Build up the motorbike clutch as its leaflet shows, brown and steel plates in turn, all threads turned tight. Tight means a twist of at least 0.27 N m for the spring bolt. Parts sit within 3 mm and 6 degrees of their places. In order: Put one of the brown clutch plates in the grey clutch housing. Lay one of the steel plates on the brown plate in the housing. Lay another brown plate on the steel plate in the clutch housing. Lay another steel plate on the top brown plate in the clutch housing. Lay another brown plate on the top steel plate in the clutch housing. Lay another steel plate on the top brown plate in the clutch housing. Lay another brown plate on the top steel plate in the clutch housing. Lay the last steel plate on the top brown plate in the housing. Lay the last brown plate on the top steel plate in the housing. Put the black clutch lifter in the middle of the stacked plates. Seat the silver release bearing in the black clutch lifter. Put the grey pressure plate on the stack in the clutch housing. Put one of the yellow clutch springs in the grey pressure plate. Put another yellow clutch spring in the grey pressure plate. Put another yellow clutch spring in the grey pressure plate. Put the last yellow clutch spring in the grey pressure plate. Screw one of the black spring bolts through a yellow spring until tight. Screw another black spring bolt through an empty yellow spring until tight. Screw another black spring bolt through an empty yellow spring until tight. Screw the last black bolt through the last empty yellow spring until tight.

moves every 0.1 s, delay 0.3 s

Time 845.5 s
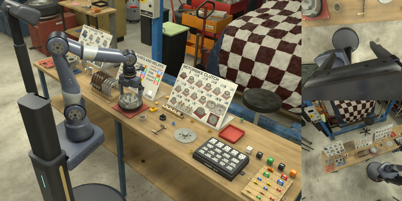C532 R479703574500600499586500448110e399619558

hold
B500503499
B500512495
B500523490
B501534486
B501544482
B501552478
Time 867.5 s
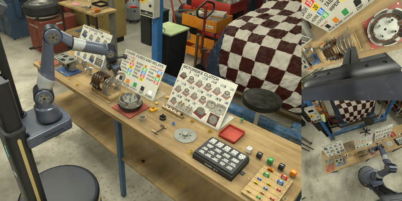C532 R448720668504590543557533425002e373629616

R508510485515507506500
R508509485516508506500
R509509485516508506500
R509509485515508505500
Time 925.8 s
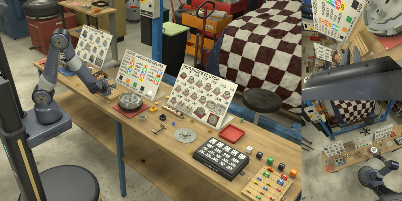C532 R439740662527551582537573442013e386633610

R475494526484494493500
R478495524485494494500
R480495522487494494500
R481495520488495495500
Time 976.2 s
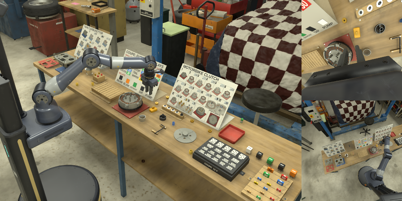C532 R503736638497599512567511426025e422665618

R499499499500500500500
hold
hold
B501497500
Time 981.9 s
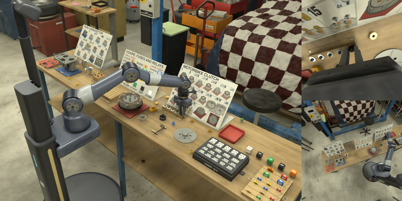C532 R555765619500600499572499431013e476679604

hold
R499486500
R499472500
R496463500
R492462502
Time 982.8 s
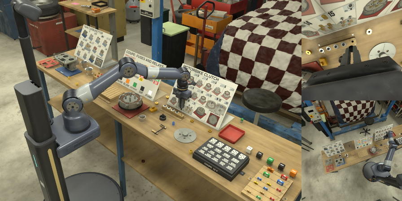C532 R553749620501600499572499431011e473672603

R442480520
R441486520
R440492520
R440497520500500501500
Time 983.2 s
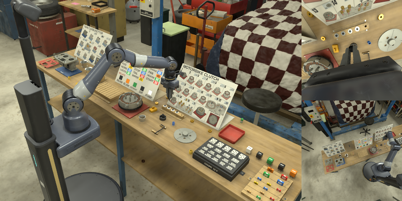C532 R532736628501600499572499431011e457652605

R440500521
R440502521
R439503521500500501500
R443506520
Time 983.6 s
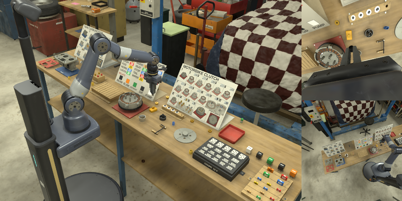C532 R506733637501600499572499431011e438638605

R450515517500500501500
R460524514
R475529509500500501500
R490527503
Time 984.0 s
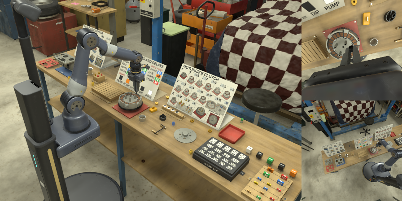C532 R480736646501600499572499431011e423631605

R498516500
hold
hold
hold
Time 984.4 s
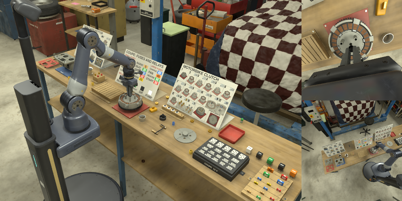C532 R471747649499600498572499431011e422632609

R500500499
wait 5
R500499501
R501499503
R501501503
R501503501
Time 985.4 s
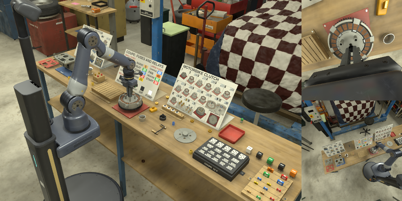C532 R471748649500600499572499431011e422632609

R500504500
R500504500
R500505499
R500505499
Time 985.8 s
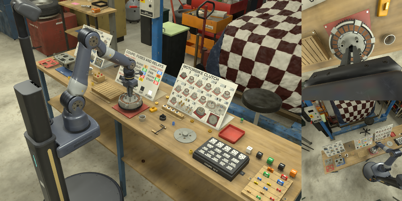C532 R472748650500600499572499431011e423633610

R500505499
R500505500
R500505500
R500504499
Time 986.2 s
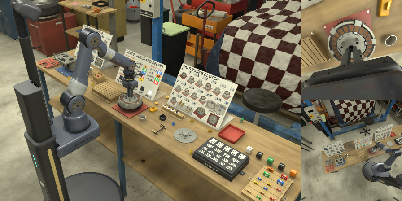C532 R472751650499600499572499431011e424634611

R500503499500500499500
hold
hold
R500500500500500500510
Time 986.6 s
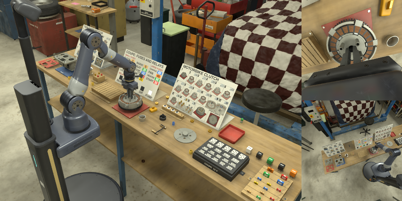C532 R472753650499600499572499431011e426634612

R500500500500500500508
hold
R500500499
hold
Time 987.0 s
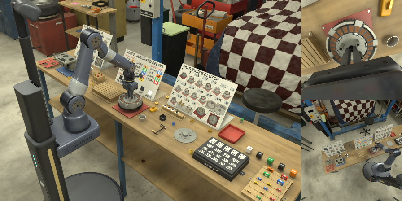C532 R472753650500600498572499431011e425634613

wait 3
R500500499
hold
R500500499
hold
hold
R500488499
R499474500500500500503
R494463501501498500500
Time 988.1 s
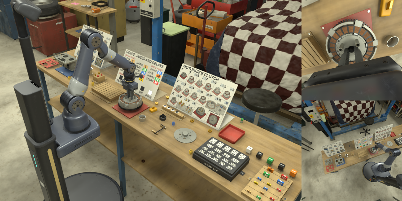C532 R472754650500600498572499431019e426634613

R488457502502496501506
R481452503502493501500
R475449505503491501506
R471448506504490501500
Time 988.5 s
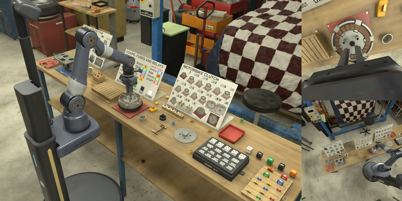C532 R471744651500600499573499432022e420631608

R470448506504490501505
R470448506504489502500
R468449507505488502505
R462456508506486501500
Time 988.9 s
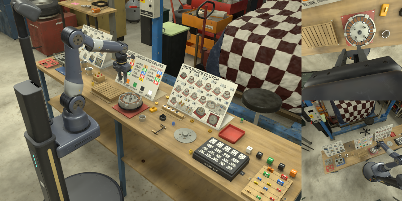C532 R459719653499600504582503443038e406626597

R455463510507484500500
R449475512508482500500
R444486513508480500500
R441494513509479500500
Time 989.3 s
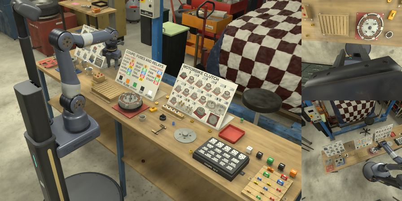C532 R443698657497599512592508461043e394625586

R442499513510479499500
R440502514510479499500
R440503514510479498500
R441504513511480498500
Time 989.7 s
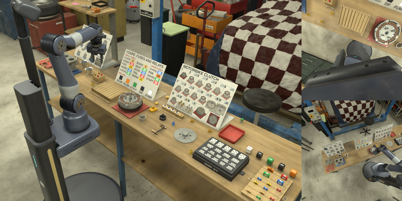C532 R419692662493597523599509491043e389626573

R446504512510482498500
R456503510508485498500
R467503508506489498500
R483502504504494500500
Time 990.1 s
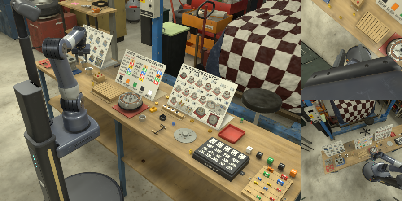C532 R393693668488593534597504522043e392627564

hold
hold
R501500500500500500500
R500500500
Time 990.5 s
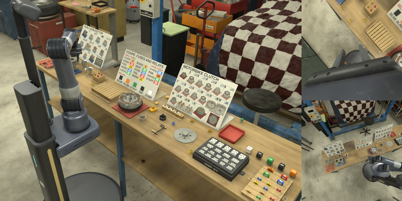C532 R381694671485591539593500535043e397628564

hold
hold
B500502500
B500506500
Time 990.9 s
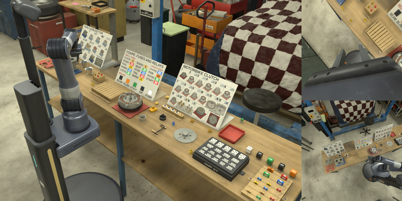C532 R381694671485591539593500535043e397628564

B499510500
B498515500
B498519500
B499523500
B498527500
